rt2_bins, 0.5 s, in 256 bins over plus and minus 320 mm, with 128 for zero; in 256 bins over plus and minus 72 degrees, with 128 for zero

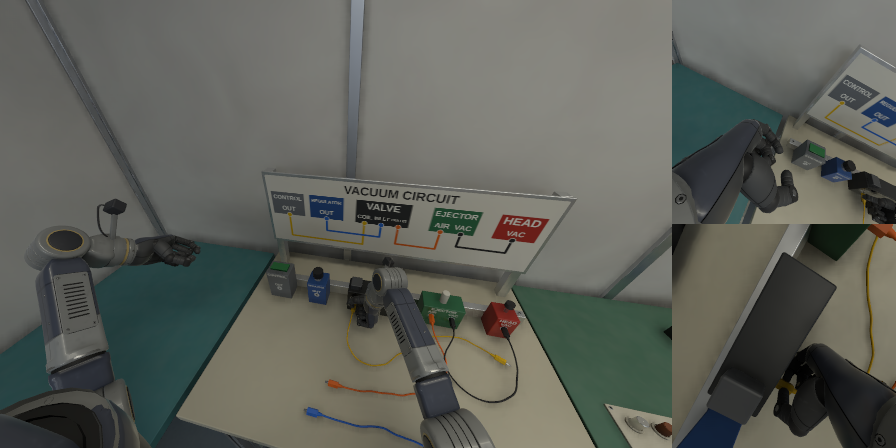R 560 64 41, 17 79 -58, -1 -59 -81, 1, tips 17 35 106, 19 58 107, 7 45 63, -10 42 56, -22 41 51. L 470 463 274, 25 -78 -57, -83 -48 28, 15, tips 17 -26 106, 17 -68 108, 6 -43 74, -10 -40 66, -21 -39 60. Base. Camera 119 20 682, 80 17 -57, 21 -98 0

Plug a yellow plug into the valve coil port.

0 133 128 129 128 128 128 255 128 128 128 128 128 128 128 128 128 128 128 128 128 128 128 128 128 128 128 128 128 216 128 128 128 128 128 128 128 128 128 128 128 128 128 128 128 128 128 128
